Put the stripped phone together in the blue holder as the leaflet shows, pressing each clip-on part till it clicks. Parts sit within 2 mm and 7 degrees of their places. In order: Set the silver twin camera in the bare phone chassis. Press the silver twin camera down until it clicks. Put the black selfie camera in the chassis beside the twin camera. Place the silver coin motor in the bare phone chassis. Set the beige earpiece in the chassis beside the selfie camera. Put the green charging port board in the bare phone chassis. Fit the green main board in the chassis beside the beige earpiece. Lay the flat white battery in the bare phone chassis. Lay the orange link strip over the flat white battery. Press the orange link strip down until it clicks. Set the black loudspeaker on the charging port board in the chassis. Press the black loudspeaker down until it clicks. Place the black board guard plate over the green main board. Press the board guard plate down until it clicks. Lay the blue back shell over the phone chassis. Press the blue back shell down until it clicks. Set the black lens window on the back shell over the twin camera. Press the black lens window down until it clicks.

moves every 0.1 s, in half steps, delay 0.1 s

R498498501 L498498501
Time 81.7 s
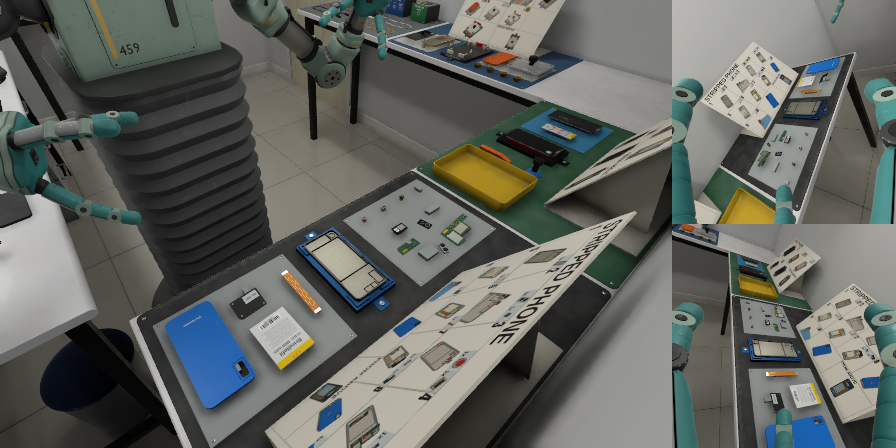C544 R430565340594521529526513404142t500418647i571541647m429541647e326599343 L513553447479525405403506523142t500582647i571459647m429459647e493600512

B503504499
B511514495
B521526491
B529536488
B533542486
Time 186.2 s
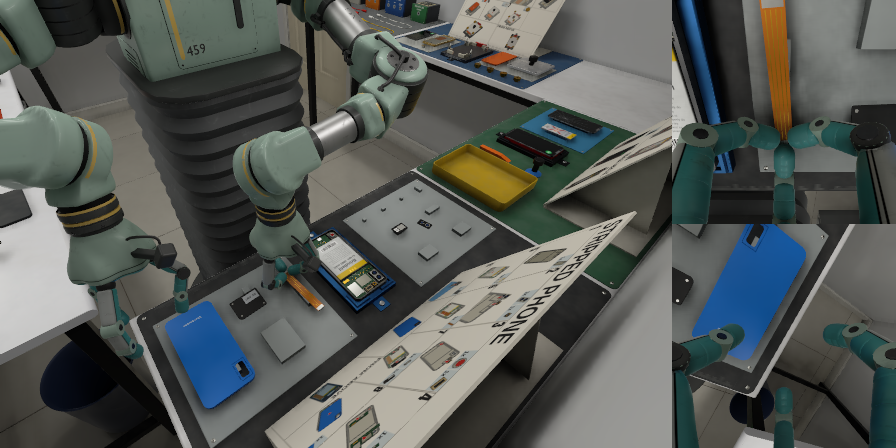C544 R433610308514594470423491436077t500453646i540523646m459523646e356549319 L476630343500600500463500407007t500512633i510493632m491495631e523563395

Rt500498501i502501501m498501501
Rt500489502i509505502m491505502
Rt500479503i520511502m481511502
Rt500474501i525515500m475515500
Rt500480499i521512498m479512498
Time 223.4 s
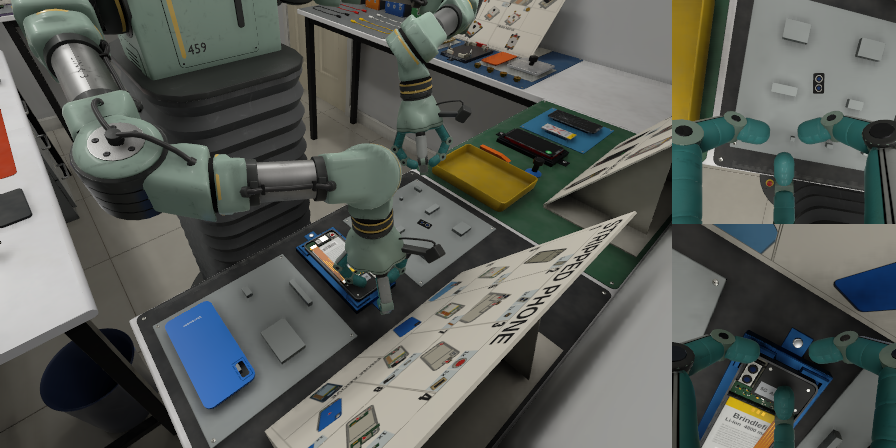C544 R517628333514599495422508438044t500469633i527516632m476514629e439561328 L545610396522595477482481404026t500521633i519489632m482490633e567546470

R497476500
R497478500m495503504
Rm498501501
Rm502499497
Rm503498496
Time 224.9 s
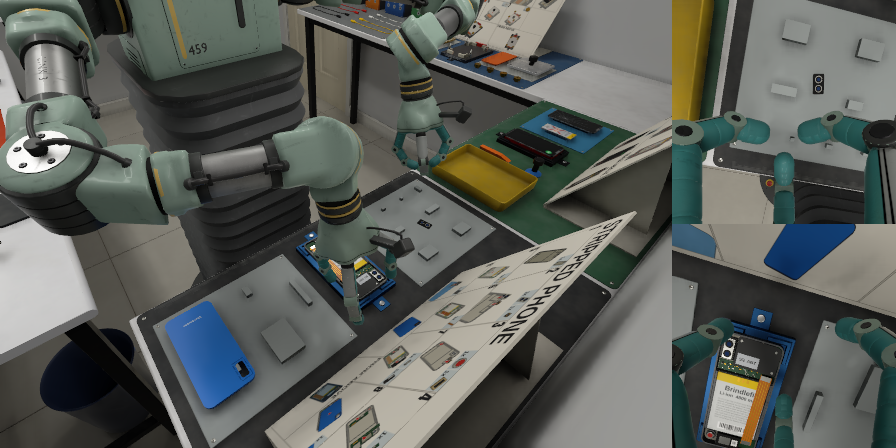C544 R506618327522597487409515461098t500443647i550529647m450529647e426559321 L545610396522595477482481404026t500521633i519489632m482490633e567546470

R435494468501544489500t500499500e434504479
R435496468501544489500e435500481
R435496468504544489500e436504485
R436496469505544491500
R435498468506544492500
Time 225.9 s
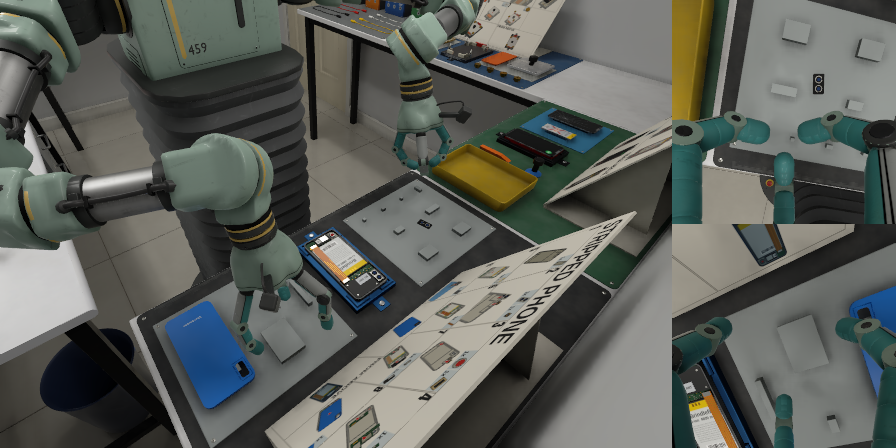C544 R479618313521596480407526526099t500442647i550529647m450529647e398562315 L545610396522595477482481404026t500521633i519489632m482490633e567546470

R437506467517544504500
R437506467517544504500
R437506467515544506500
R438508468516544507500
R441510469518544509500
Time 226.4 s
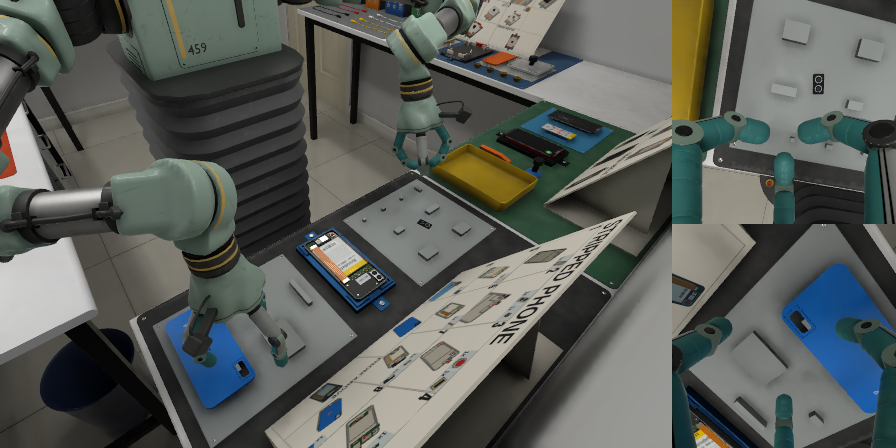C544 R466620306512598486420518557099t500442647i550529647m450529647e389563314 L545610396522595477482481404026t500521633i519489632m482490633e567546470

R443510469519542510500
R454508476519534513500
R468506483519524513500
R482502491513512510500
hold
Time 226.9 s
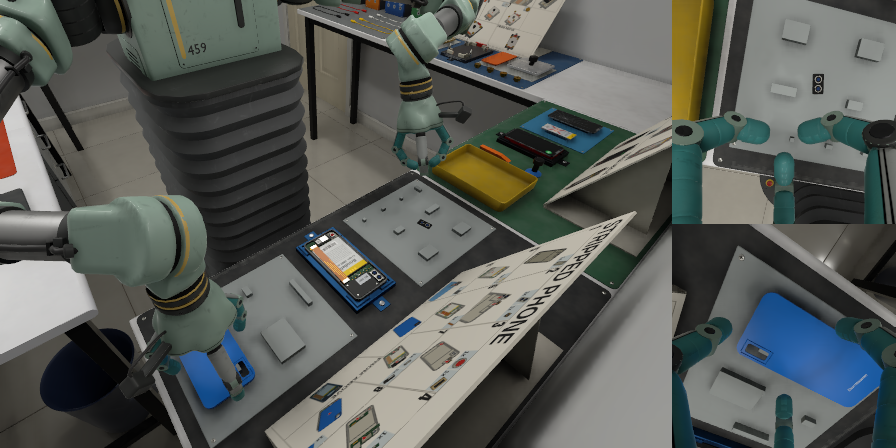C544 R456622300501600498437502578099t500442647i550529647m450529647e385562315 L545610396522595477482481404026t500521633i519489632m482490633e567546470

R497498500
hold
hold
R498510501
R500520503
R498526504
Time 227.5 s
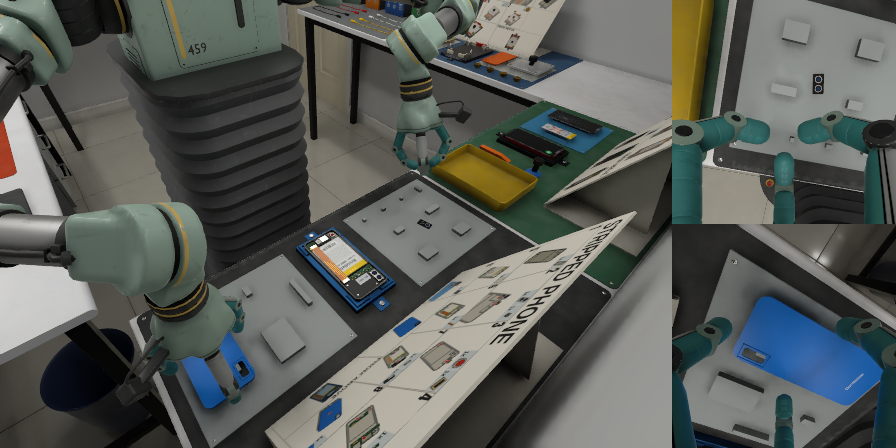C544 R455623300500600500438500578099t500442647i550529647m450529647e386562314 L545610396522595477482481404026t500521633i519489632m482490633e567546470

R500524503
R498518501
R498512501
hold
hold
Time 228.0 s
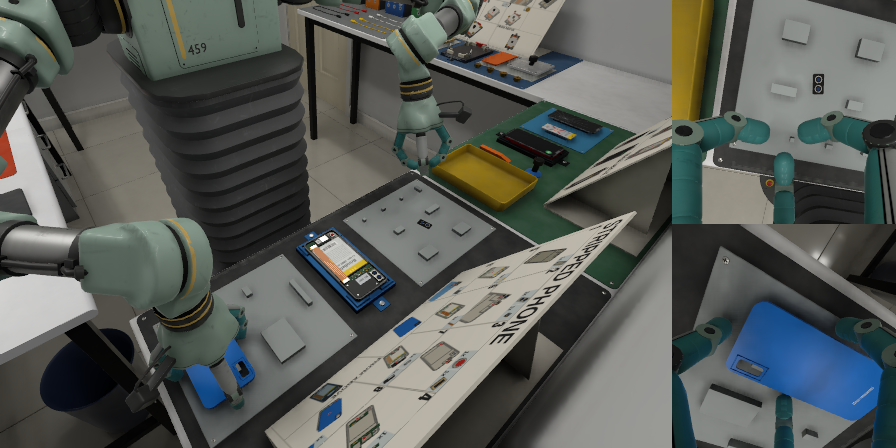C544 R455628300500600500438500578099t500442647i550529647m450529647e386565315 L545610396522595477482481404026t500521633i519489632m482490633e567546470

hold
Rt500504500i497498500m503498500
Rt500512500i490494500m510494500
Rt500501500i499499500m501500500
Rt500503500i495497500m504498500
Rt500505499i491495499m508495499
Rm509495499
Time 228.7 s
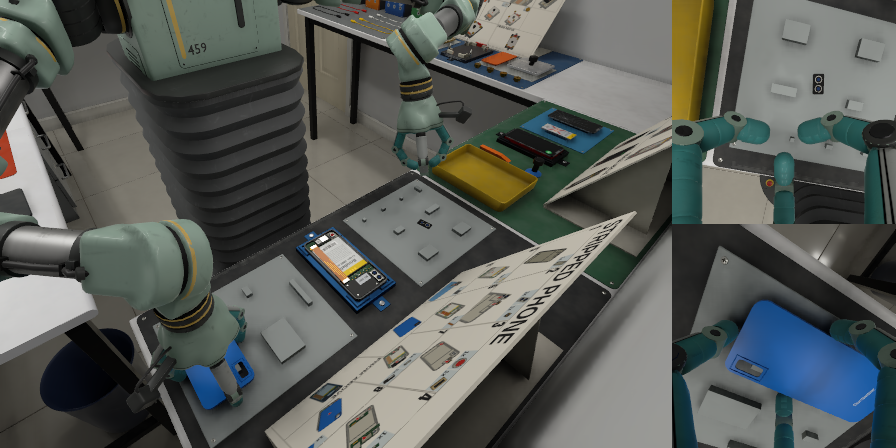C544 R455628300500600500438500578090t500447647i546526647m454527647e386565315 L545610396522595477482481404026t500521633i519489632m482490633e567546470

Rt500509499i489494499m512494499
hold
Ri489495499
Rt500507500
hold
Ri488495499
hold
R498494501
R498490501
R498482501
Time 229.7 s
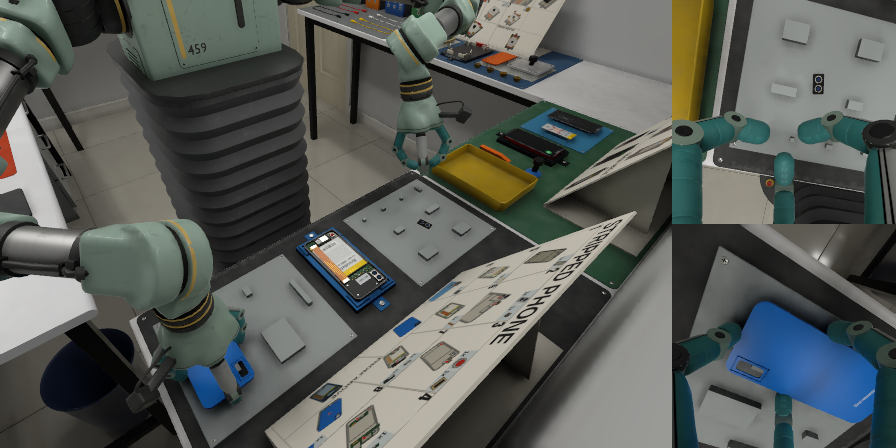C544 R455628300500600500438500578084t500451647i544525646m456525647e386565315 L545610396522595477482481404026t500521633i519489632m482490633e567546470

R498474501
R504468507493500495500m512496499
R513462515483500488500
R531458532474500480500
R553454549471500477500
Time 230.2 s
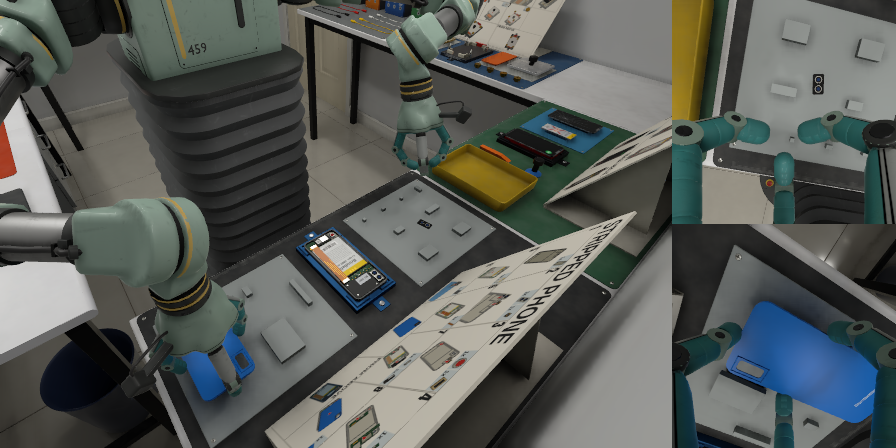C544 R457623301504600494438507578084t500451647i544525646m456526647e385563315 L545610396522595477482481404026t500521633i519489632m482490633e567546470

R573454567474500475500e532498497
R585458575480500475500e552486494
R589466577485500476500e563478492
R592474577489498478500e573478494
R591484576497498484500e587478499
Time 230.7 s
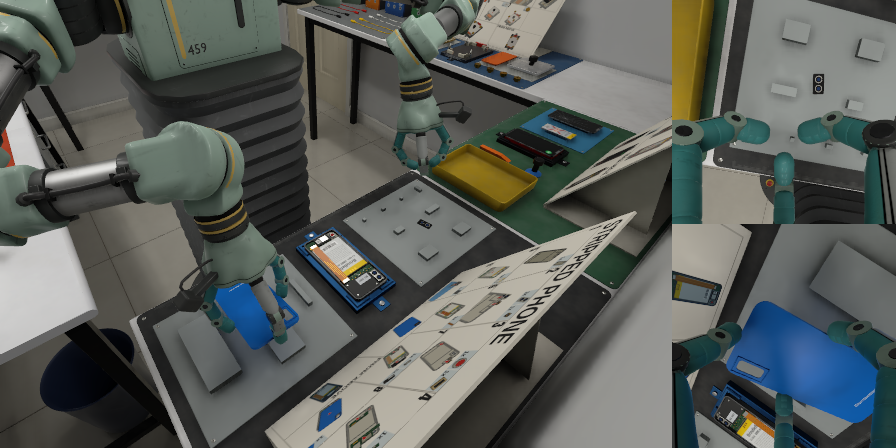C544 R474614315521595477441531575084t500451647i544525647m456526647e391561314 L545610396522595477482481404026t500521633i519489632m482490633e567546470

R591494576505498493500e599488507
R592506575513498503500e609500517
R594516573519498510500
R592524572521500516500t500506499i488496499
R591534570523500522500
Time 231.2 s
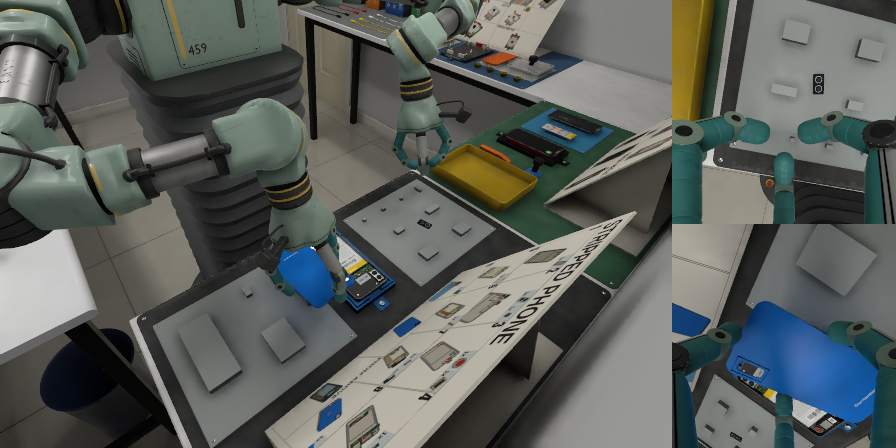C544 R494615331522596484441527576084t500451647i544525647m456526647e412559316 L545610396522595477482481404026t500521633i519489632m482490633e567546470

R578536560523500528500
R559534547522500533500
R537522529518500529500
hold
hold
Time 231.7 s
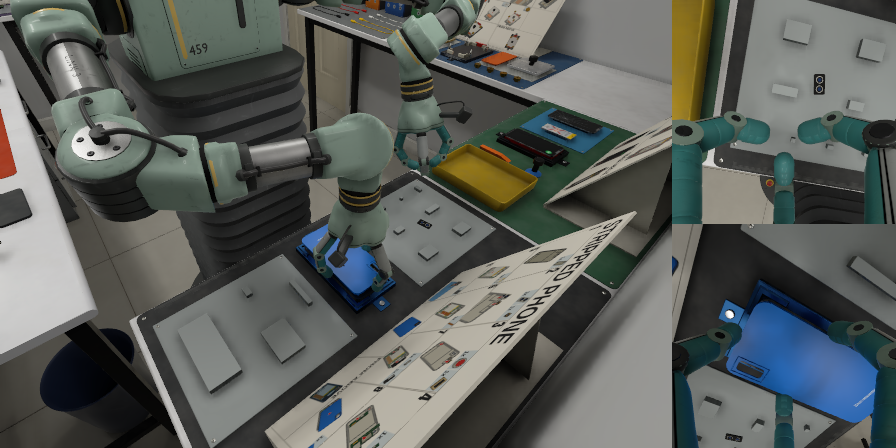C544 R508623342501600499438501578084t500451647i544525647m456526647e437560326 L545610396522595477482481404026t500521633i519489632m482490633e567546470

hold
hold
hold
R498506501498500501500
R500514500
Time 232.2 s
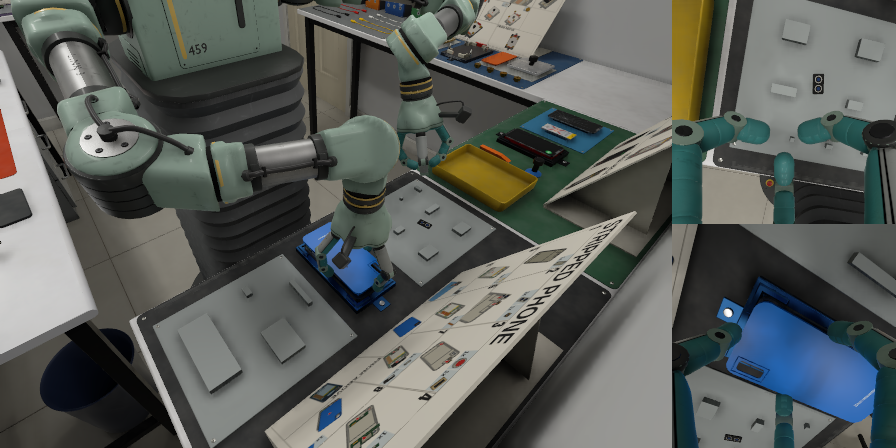C544 R508623342500600500438500578084t500451647i544525647m456526647e439559327 L545610396522595477482481404026t500521633i519489632m482490633e567546470

R497518500498498501500
R497516500
R496510501
hold
R497500500i487496499m512496499
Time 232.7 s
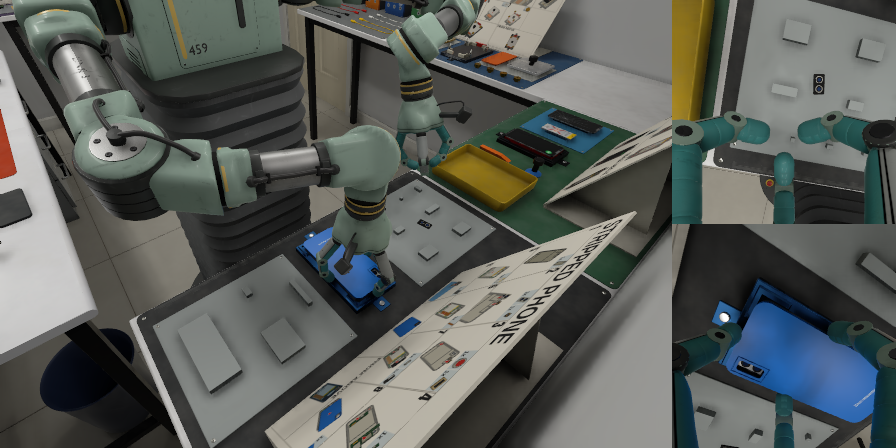C544 R508626342500600499437500578084t500451647i544525647m456526647e439561328 L545610396522595477482481404026t500521633i519489632m482490633e567546470

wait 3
Rt500502500i494498500m506498500
Rt500499500i500499500m500499500
Rt500498500i501501500m499501500
Rt500498500i502501500m498501500
Rt500497500i503502500m497502500
Rt500494500i504503500m495503500
Ri503502500m496502500
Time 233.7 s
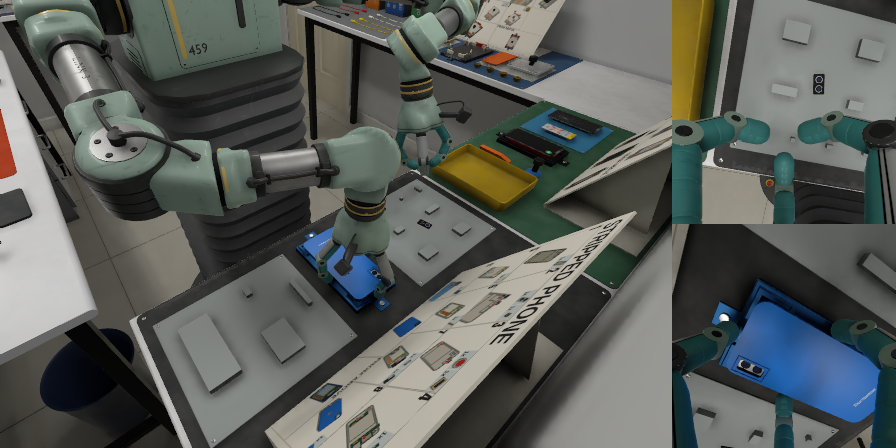C544 R508626342500600499437500578092t500448647i547527647m452528647e439561328 L545610396522595477482481404026t500521633i519489632m482490633e567546470

R497498503m499501500
Rm501500500
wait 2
R497482500
R500468503
R510464518501500492500
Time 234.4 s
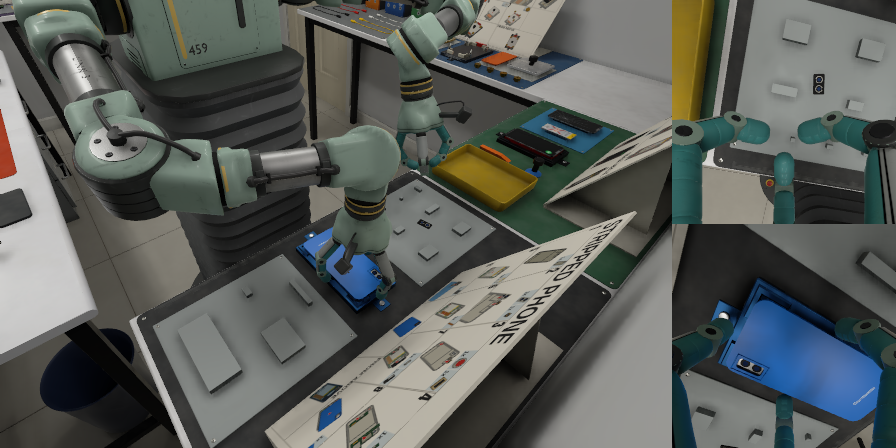C544 R508625342499600499437500578098t500443647i549529647m451529647e439561328 L545610396522595477482481404026t500521633i519489632m482490633e567546470

R523474538503500482500
R533482550504500476500
R536486553505500475500
R525498539503500482500
R512510521
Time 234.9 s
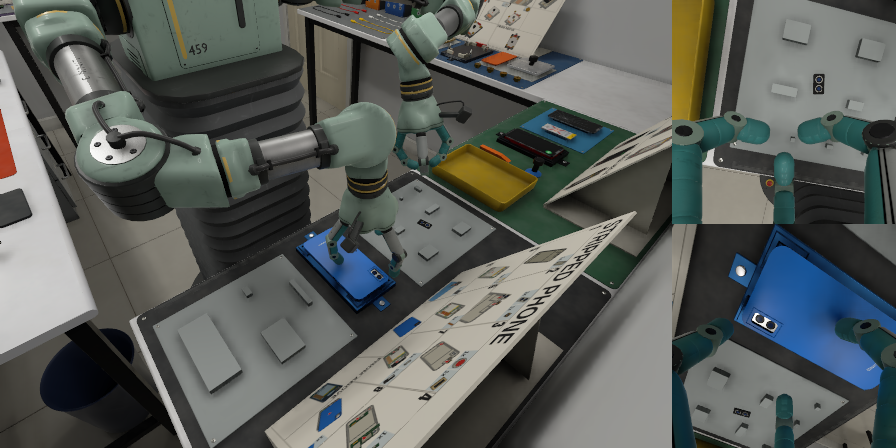C544 R515621350512599502438506578098t500443647i549529647m451529647e440562329 L545610396522595477482481404026t500521633i519489632m482490633e567546470

R501522507
R498528501
R497532500
R497534500
hold
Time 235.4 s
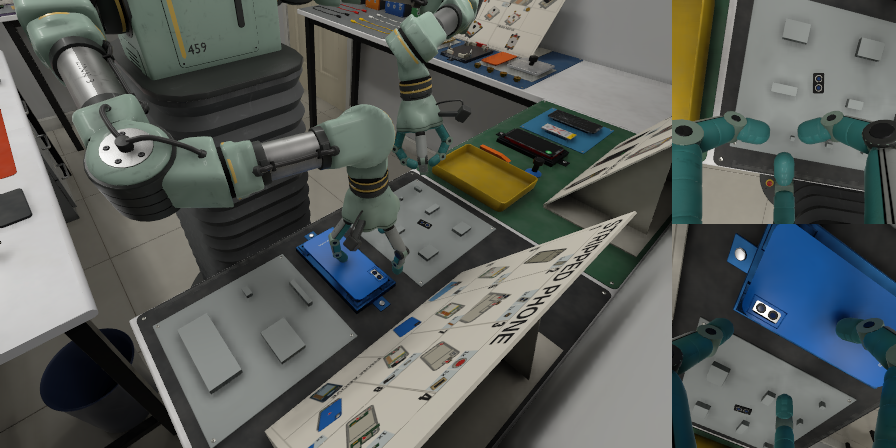C544 R516623352513599501438507578098t500443647i550528645m451529647e441564330 L545609397522595477482480404026t500521633i519489632m482490633e567546470

Ri499500503
R496514498
R496502498i499500504
R496486501i500500504
R496476501
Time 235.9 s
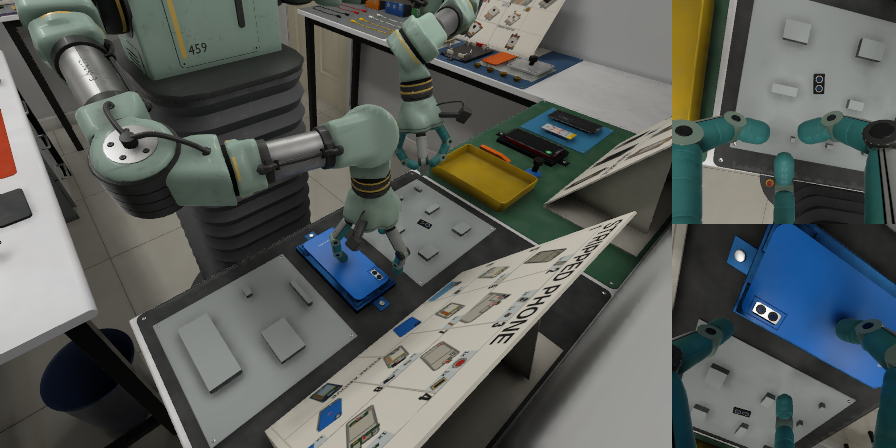C544 R516623352512599501438506578098t500443647i549529646m451529647e442563331 L545610396522595477482481404026t500521633i519489632m482490633e567546470

R496478501i500499502
Ri500499500
Ri500500499
hold
Ri500500499
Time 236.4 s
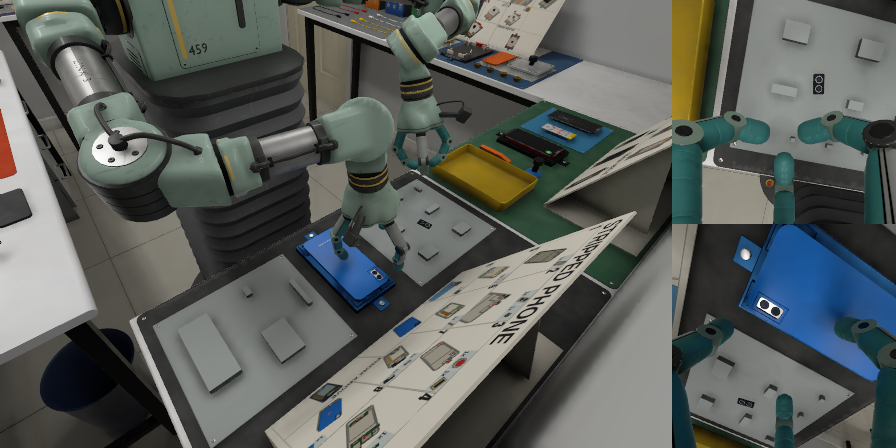C544 R516620352515599502438508578098t500443647i549528648m451529647e440562329 L545610396522595477482481404026t500521633i519489632m482490633e567546470

hold
R489494496495500494500 L498500494503500503500
R475486492486502486500 L497504487509500508500
R448478481478502482500e447486463 L496518470513500513500
R419472468476502481500e420478449 L498536450517500514500
R395468454477502485500 L496554436517500517500
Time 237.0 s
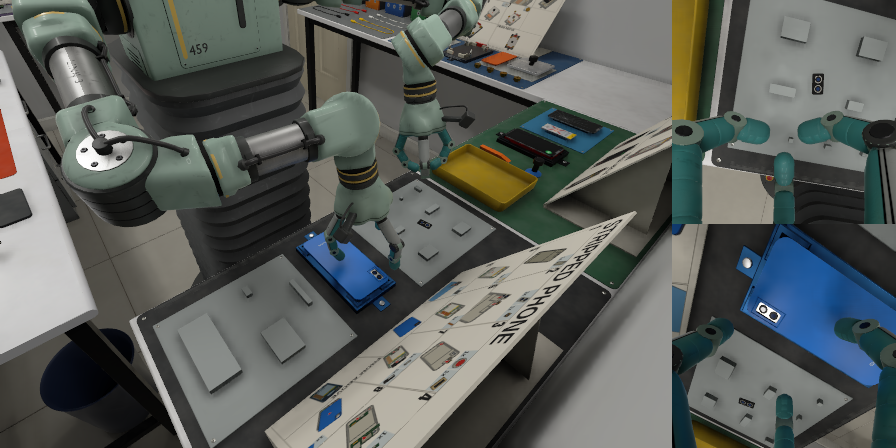C544 R513618350521598495439517578098t500443647i549528647m451529647e435562326 L545611394518596481483484403026t500521633i519489632m482490633e567546467

R382470447481502490500 L499562429518500516500
R376472444485502494500 L498560434520500518500
R376474444487502500500 L501548450521500519500
R375476445490502503500 L499532470518500516500
R375478445494502508500 L499514486512500511500
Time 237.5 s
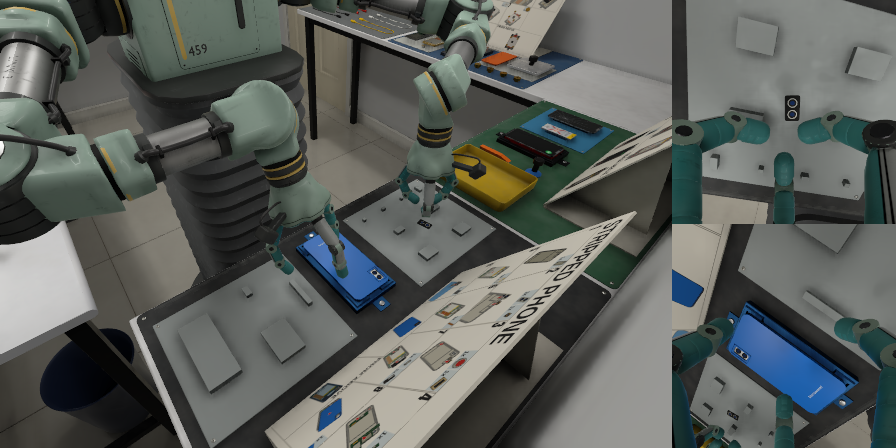C544 R489613338528594481442532575098t500443647i549528647m451529647e411556315 L545624381505600495484496401026t500521633i519489632m482490633e564553450

R375482445496502511500
R376486444496502514500
R379490444496502514500
R383492446496502511500
R398496454496502508500
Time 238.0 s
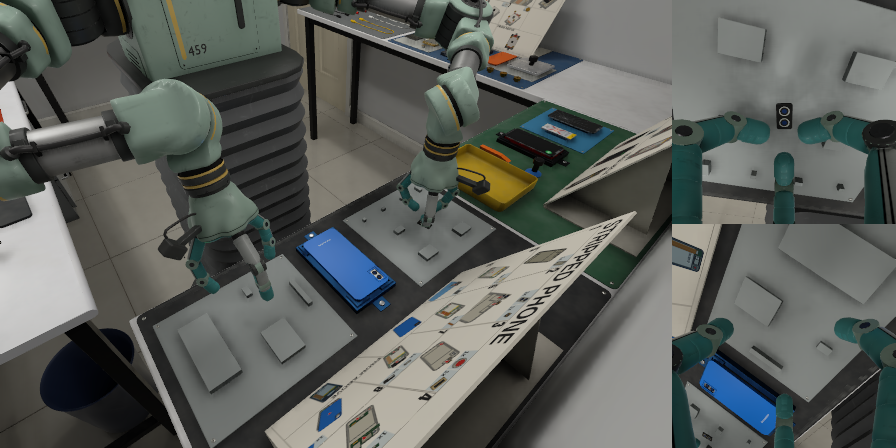C544 R463609326521595477441531574098t500443647i549528647m451529647e386550312 L545626379500600500484500401026t500521633i519489632m482490633e563554446

R422502465494502505500
R451504478
R477502491496500501500
R490500498
hold
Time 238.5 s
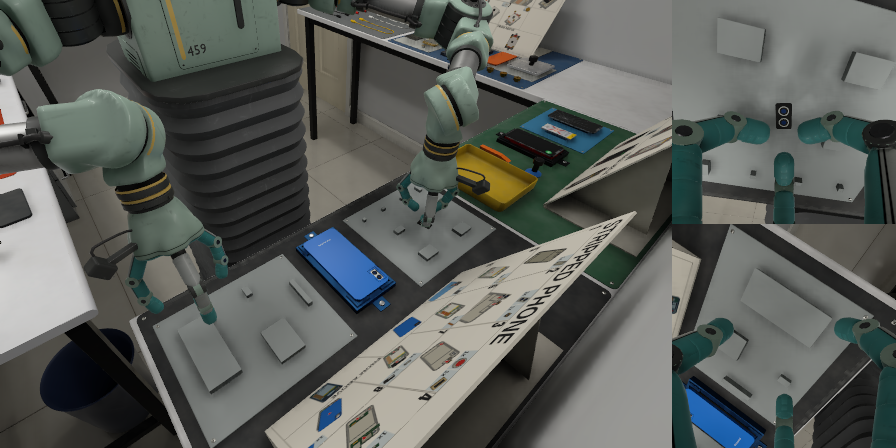C544 R447610318518595474441532574098t500443647i549528647m451529647e369548314 L545626379500600500484500401026t500521633i519489632m482490633e563554446

hold
hold
L498510501
L498522501
L498530501
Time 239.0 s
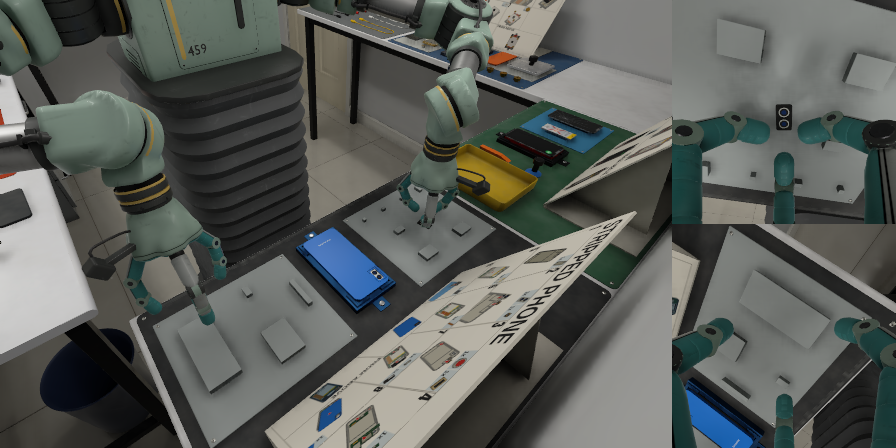C544 R447610318518595473441532574098t500443647i549528647m451529647e369548314 L545627379500600500484500401026t500521633i519489632m482490633e563554446

L500528503
L500520503
L498512504
L497506503
hold
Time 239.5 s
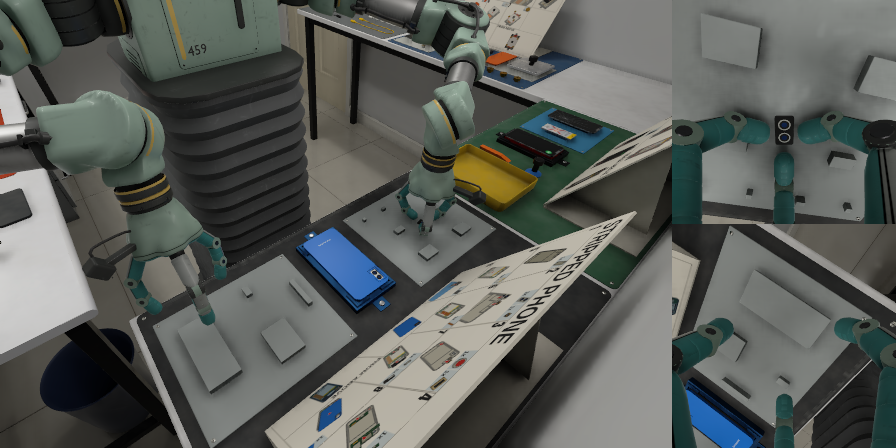C544 R447610318518595473441532574098t500443647i549528647m451529647e369548314 L545632379500600501484501401026t500521633i519489632m482490633e562557446

hold
hold
R500498503
hold
L501496502
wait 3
Lt500496500i497502500m504502500
Lt500495500i491505500
Lt500495500i496502500m505503500
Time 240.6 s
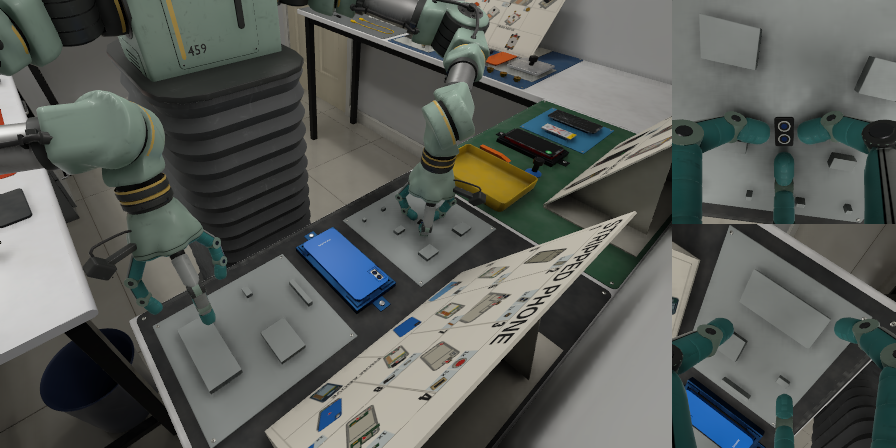C544 R447610318518595473441532574098t500443647i549528647m451529647e369548314 L545632379500600500484500401025t500520633i518489632m483490633e562557446

Lt500496500i496503500m505503500
Lt500501499i499501499m501500499
Lt500500498i497503497m501501498
hold
Lt500497499i497503498m502501499
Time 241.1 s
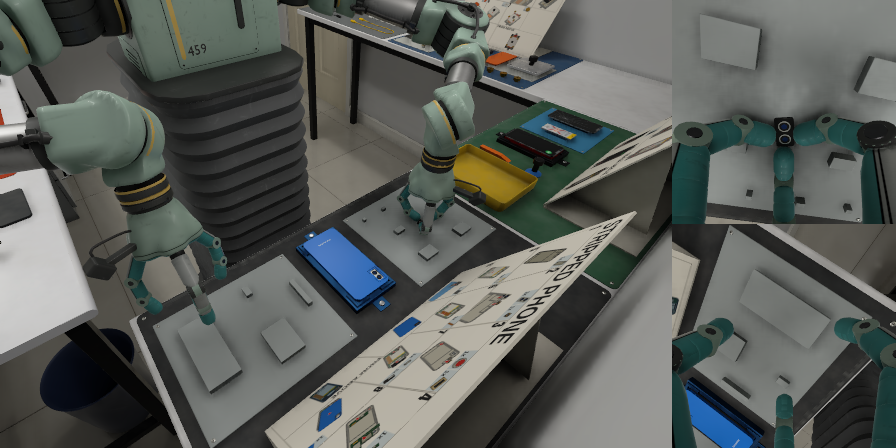C544 R447610318518595473441532574098t500443647i549528647m451529647e369548314 L545632379500600500484500401016t500518632i513492633m488493632e562557446

Li498503500
hold
Li498503499
hold
hold
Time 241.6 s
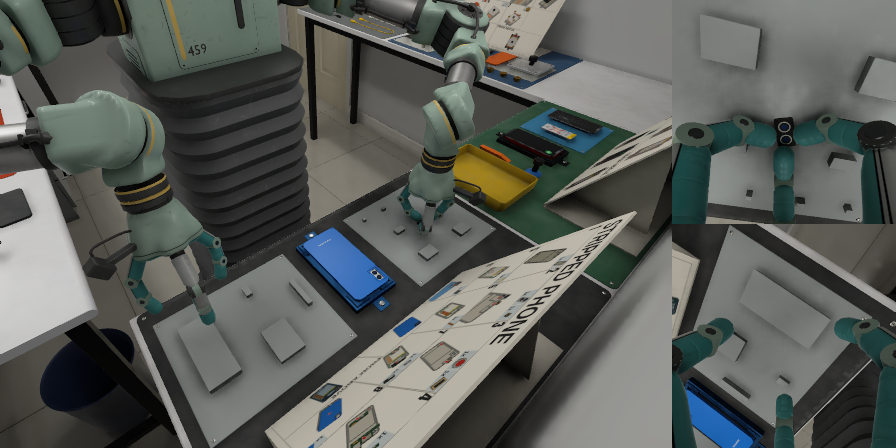C544 R447610318518595473441532574098t500443647i549528647m451529647e369548314 L545632379500600500484500401014t500518633i513491633m489494631e562557446

L500492503
L500486503
L500478503
L497472500496500498500
L489466493488502492500
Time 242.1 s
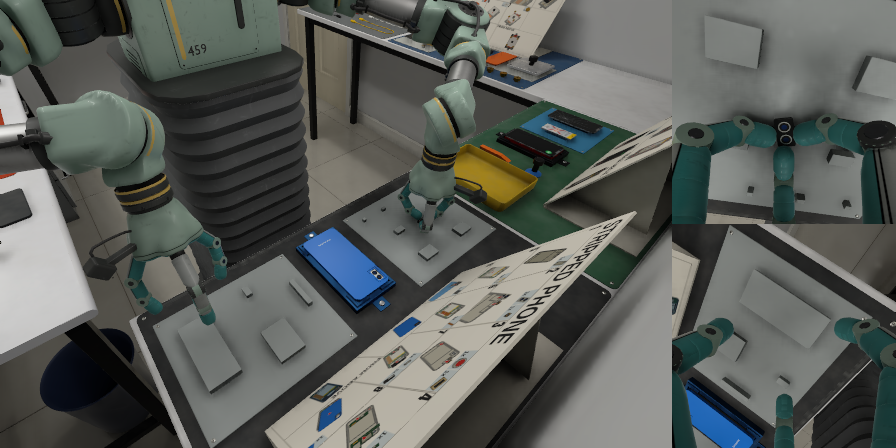C544 R447610318518595473441532574098t500443647i549528647m451529647e369548314 L545630379500600500484500401014t500517633i513491633m490494631e563556446

L479464481477504485500i498504498
L459472459472508482500
L442480439470512483500
L430486421473514486500
L426486413478516489500
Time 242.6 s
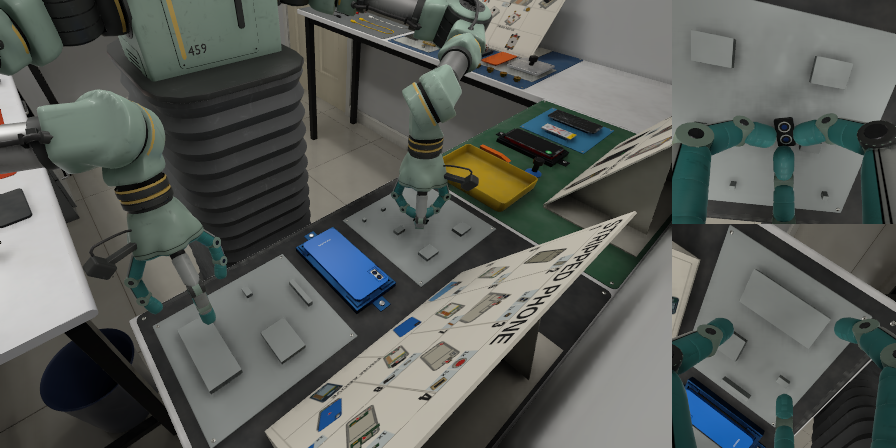C544 R447610319518595473441532574098t500443647i549528647m451529647e369548314 L540625373509599485480488403014t500517633i513491633m490494631e563555445

L422486408489516496500
L425486409503518503500
L427490410515516509500
L432494414524516511500
L446500431533512512500
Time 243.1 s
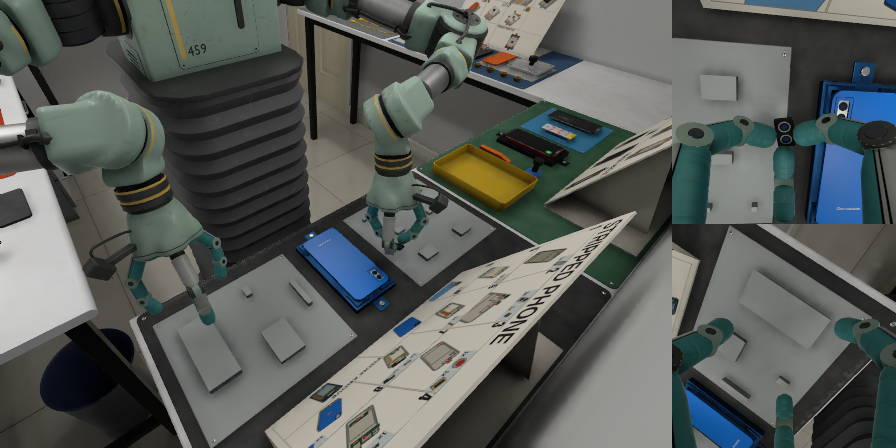C544 R447610318518595473441532574098t500443647i549528647m451529647e369548314 L524622353509597479468483407014t500517633i513491633m490494631e554556425

L462504451536508512500
L478504474526504510500
hold
hold
hold
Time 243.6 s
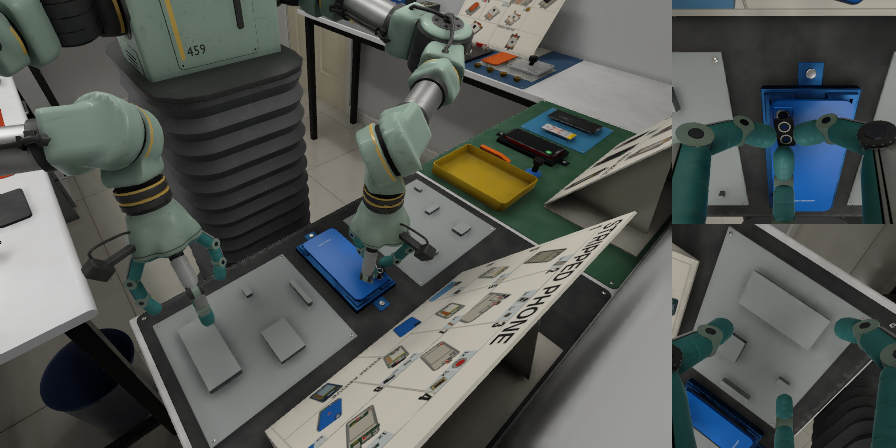C544 R446610318518595474441532574098t500443647i549528647m451529647e369548314 L515623343501600500463500407014t500517633i513491633m490494631e542553408

L501496504500500500500
hold
hold
L503500503500514500500
L504502505500524500500
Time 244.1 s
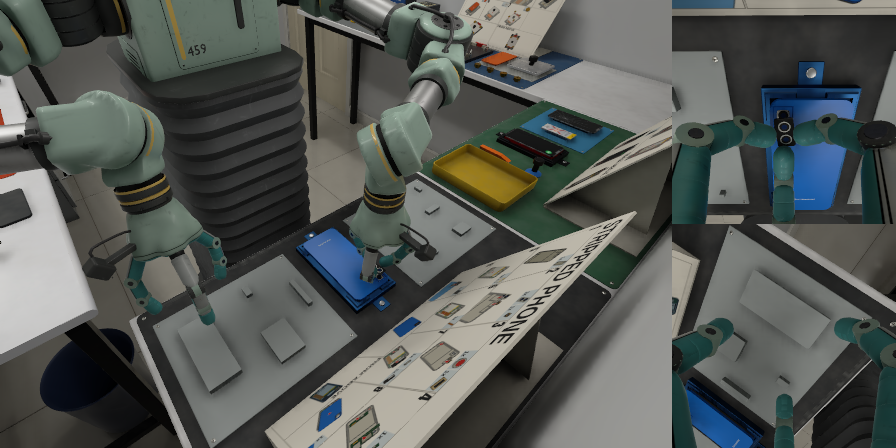C544 R447610318518595473441532574098t500443647i549528647m451529647e369548314 L516623343500600500463500407014t500517633i513491633m490494631e542553407

L504508505500524500500
L503512503
L501514504
L500512503
L500508503
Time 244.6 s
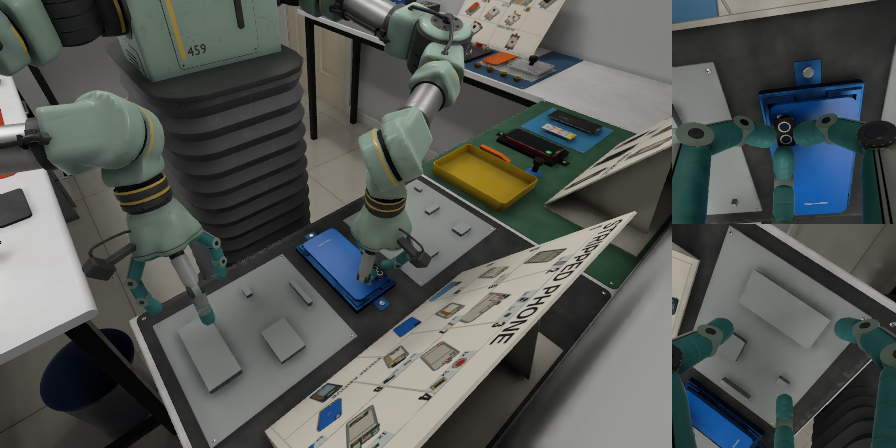C544 R447610318518595473441532574098t500443647i549528647m451529647e369548314 L516626343500600500452500412014t500517633i513491633m490494631e542553407

L500504503
hold
hold
hold
hold
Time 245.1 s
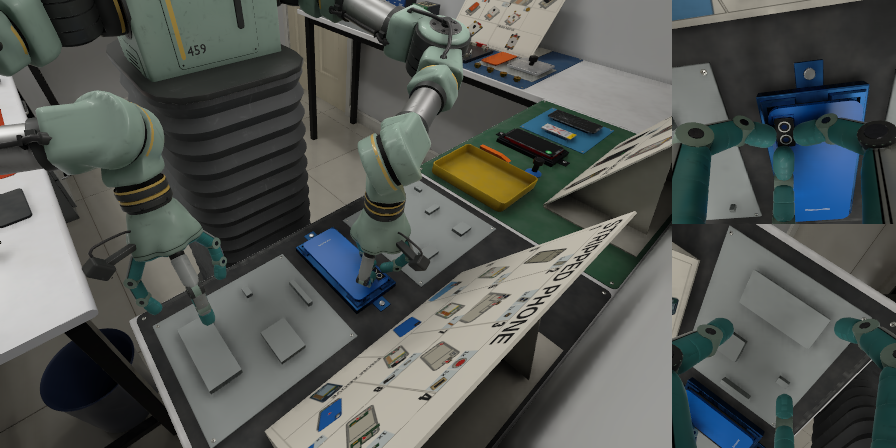C544 R447610318518595473441532574098t500443647i549528647m451529647e369548314 L516627343500600500452500412014t500517633i513491633m490494631e542554407

hold
L501498504
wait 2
Lt500499499i499502499
Lt500499500i499500500
Lt500502500i501499500m499499500
Lt500503500i503498500m497498500
Lt500504500i505497500m495497500
Lt500502500i504499500m495497501
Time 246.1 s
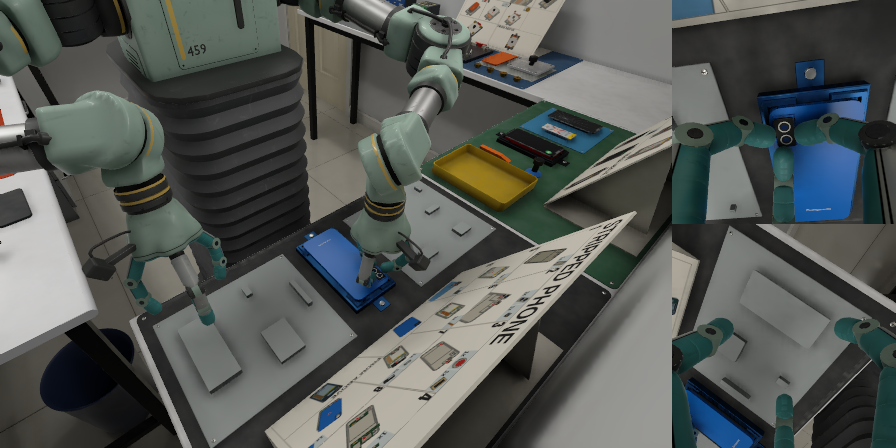C544 R447610318518595473441532574098t500443647i549528647m451529647e369548314 L516627343500600500452500412017t500519633i513490633m489493631e542554408

Lm496498502
hold
Lt500499500m498499501
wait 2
L500490503i500500499
L501486502
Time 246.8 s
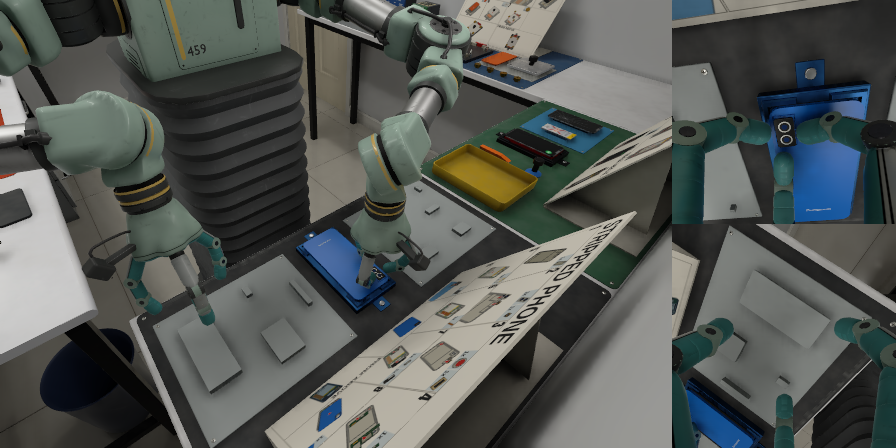C544 R447610318518595473441532574098t500443647i549528647m451529647e369548314 L516627343500600500452500412024t500520633i517489633m482490633e542554408

L506484492492500496500
L512488483485500491500
L515490475480500488500
L517492473480500488500
L512502483485500491500
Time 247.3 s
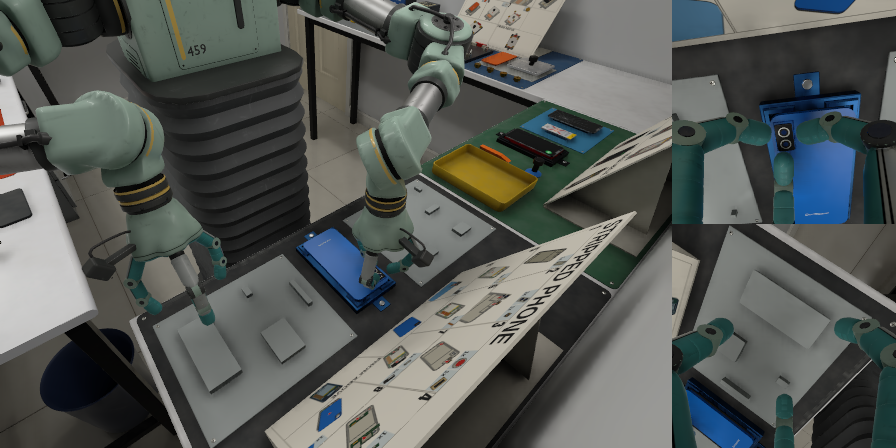C544 R447610318518595473441532574098t500443647i549528647m451529647e369548314 L518625340504600494452496412024t500520633i517490632m482490633e543553408

L505512493491500495500
L501520502
L498522504
L499522506
L501522504
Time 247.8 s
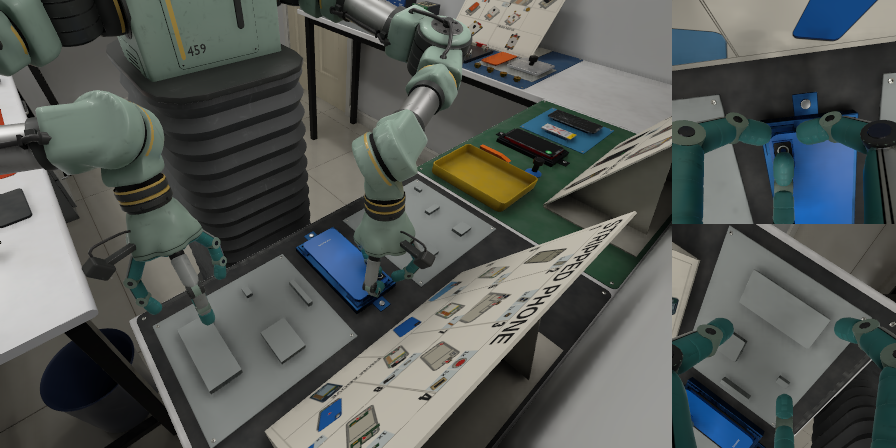C544 R447610318518595473441532574098t500443647i549528647m451529647e369548314 L519627337508599487452492413023t500520633i517490632m484490630e543555409

Lm497499504
L503514500m495498506
L503504500m494498508
L503494500
L504482499m493498509
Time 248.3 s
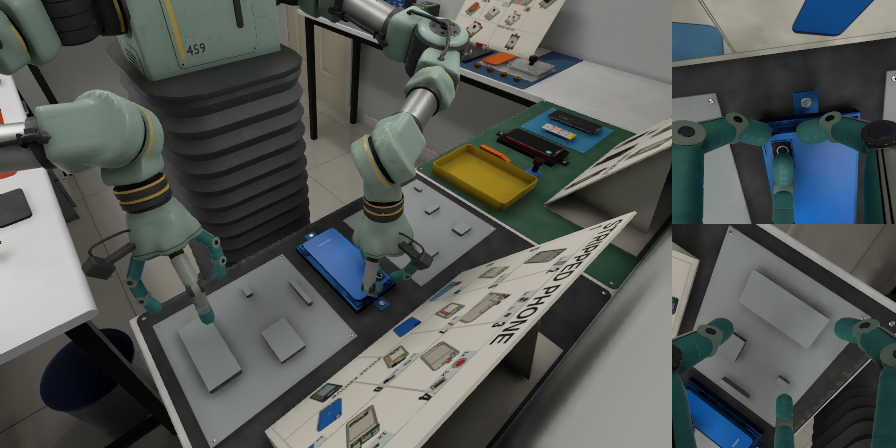C544 R446610319518595473441532574098t500443647i549528647m451529647e369548314 L519628338508599487452492413022t500520633i517490632m485491628e542556409

L503476500m493498507
L501478502m494498505
Lm497498502
Lm502500497
Lm504501496
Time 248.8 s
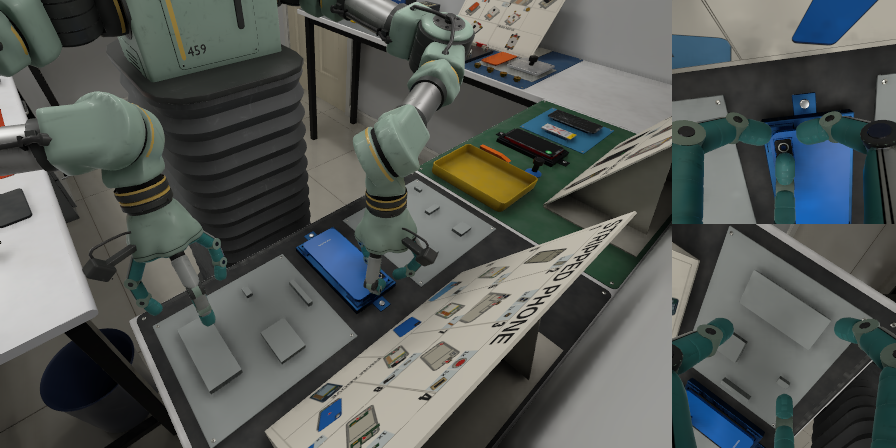C544 R447610318518595474441532574098t500443647i549528647m451529647e369548314 L520624337508599487452492413027t500520633i517490632m478488637e543553408

hold
Lm502501498
L503492510494500499500t500509500i508496500m494496499
L507482525483500496500t500514503i515492506m486492505
L519472552475500492500t500516509i516491511m485491511
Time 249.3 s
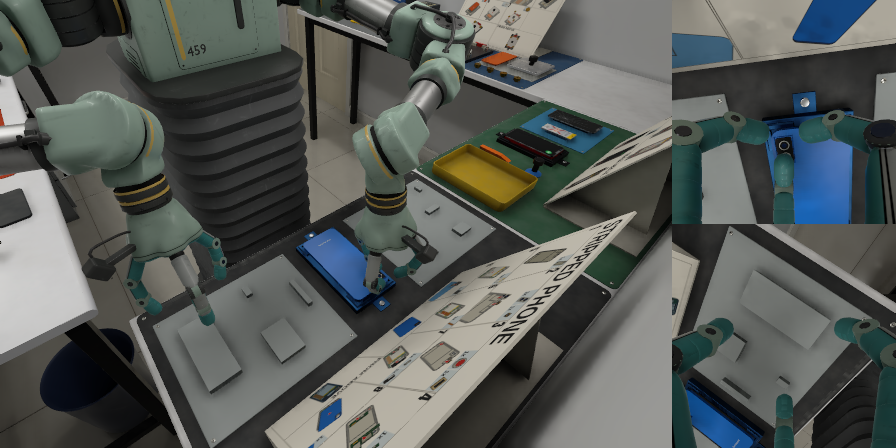C544 R447610318518595474441532574098t500443647i549528647m451529647e369548314 L520624338509599485452491413034t500525633i521488633m479488633e543553409

L533462584472500492500t500513511i512493510m488493510e570500598
L545458608478500492500t500508508i507496507m493496507
L550458622485500494500
L551460626494500492500
L551464626501500494500
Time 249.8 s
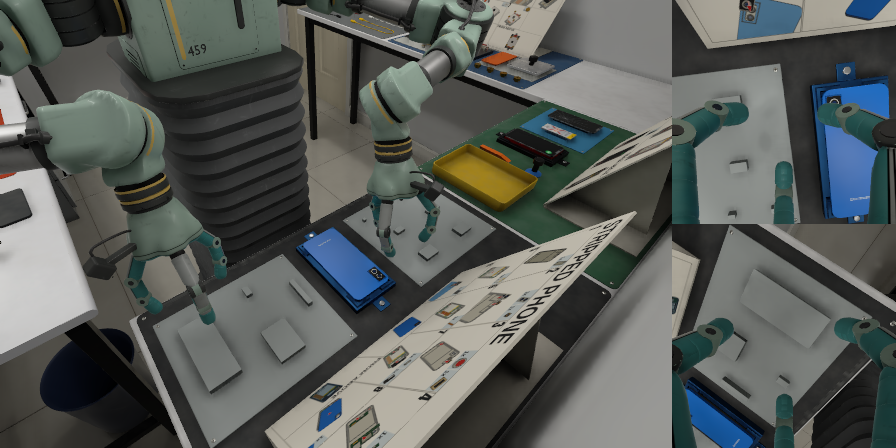C544 R447610319518595473441532574098t500443647i549528647m451529647e369548314 L528616356515594469451480415068t500541646i537478645m463478645e557551429

L551468626508498494500t500502500
L553472625511498494500
L552476623512498495500t500501500
L552480620512498495500
L542488605509498495500
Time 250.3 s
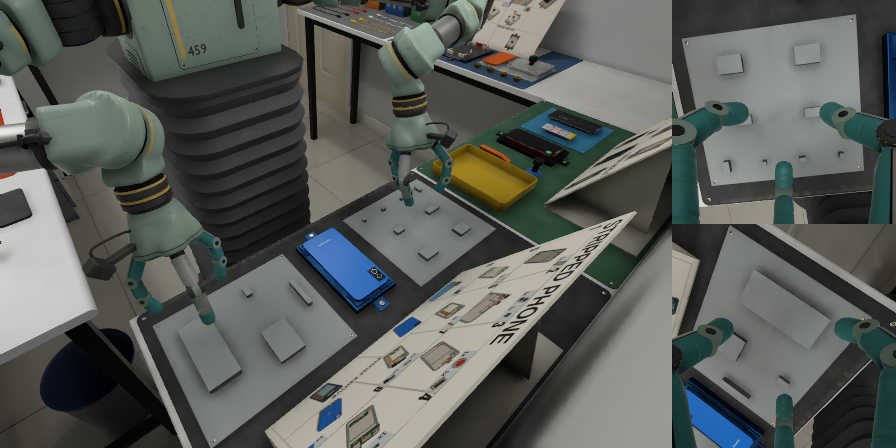C544 R447610318518595473441532574098t500443647i549528647m451529647e369548314 L539610383519595474451486414070t500543645i537478646m463478646e566545454

L532496580
L518500550502500496500
L509502524
L502500509
hold
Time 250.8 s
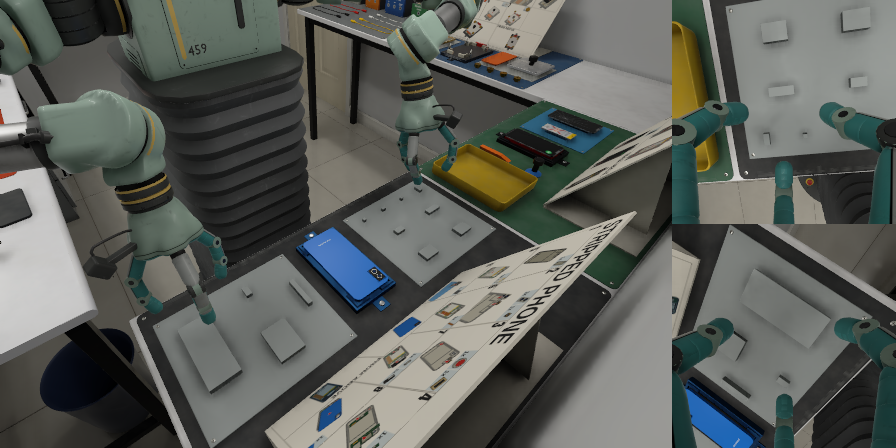C544 R447610319518595473441532574098t500443647i549528647m451529647e369548314 L545610396522595476451490414070t500543645i537478646m463478646e568542470

hold
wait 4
L497498500
hold
hold
hold
